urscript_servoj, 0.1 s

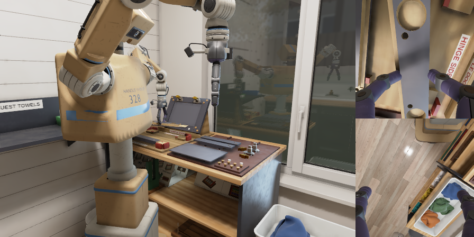R joints 143 17 -126 82 -84 50 52, 403 -244 1242, 0 0 -100, 0 100 0, 126, tips 0 -74 146, 0 74 147. L joints 43 133 -89 121 -44 9 -21, 32 594 987, 0 0 -100, 23 97 0, 37, tips 0 27 145, 0 -27 146. Torso joints 586. Base. Camera 420 -899 1310, -18 96 -19, 98 18 0
servoj([2.4874, 0.3001, -2.1983, 1.4361, -1.4618, 0.8800, 0.9009]) # right
rq_move(0) # right
set_thumb([0.000, -0.074, 0.146]) # right
set_index([0.000, 0.074, 0.147]) # right
servoj([0.7543, 2.3160, -1.5581, 2.1121, -0.7662, 0.1517, -0.3652]) # left
rq_move(180) # left
set_thumb([0.000, 0.027, 0.145]) # left
set_index([0.000, -0.027, 0.146]) # left
set_torso([0.586])
set_base([0.000, 0.000, 0.0000])

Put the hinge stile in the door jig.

servoj([2.4865, 0.2980, -2.1992, 1.4336, -1.4619, 0.8809, 0.9000]) # right
servoj([0.7204, 2.1868, -1.5866, 1.8809, -0.7221, 0.2253, -0.6123]) # left
rq_move(210) # left
set_thumb([0.000, 0.013, 0.141]) # left
set_index([0.000, -0.005, 0.139]) # left
